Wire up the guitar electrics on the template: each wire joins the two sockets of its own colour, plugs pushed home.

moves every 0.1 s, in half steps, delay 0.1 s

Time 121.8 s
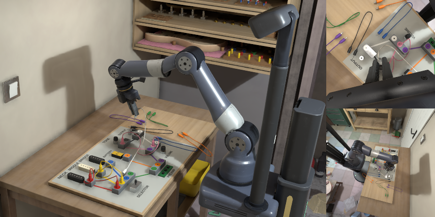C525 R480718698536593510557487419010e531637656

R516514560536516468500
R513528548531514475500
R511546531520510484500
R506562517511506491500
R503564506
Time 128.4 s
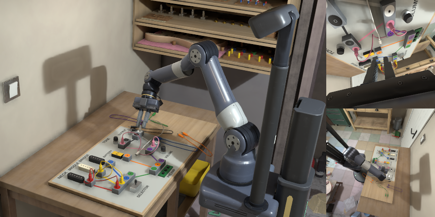C525 R485727681476572435591493459017e546633669

R505554487493504513500
R503562492497502508500
R502562496
R502550500
R502534500
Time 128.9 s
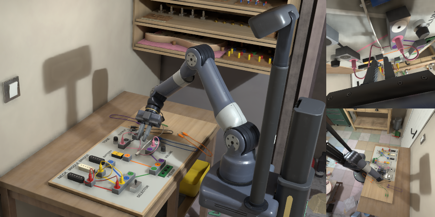C525 R486742678468566432591500458017e543639676

R500518500
hold
hold
hold
R501500492502500498500
R498502482506498497500
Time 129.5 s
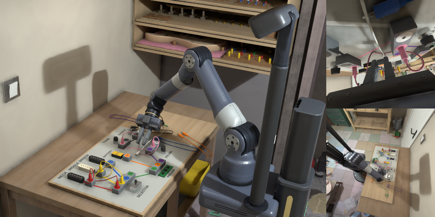C525 R486746678468566432590500457017e542642678

R494504465513494495500
R491508455515490494500
R492508459513492495500
R495508469510494497500
R498512482506496497500
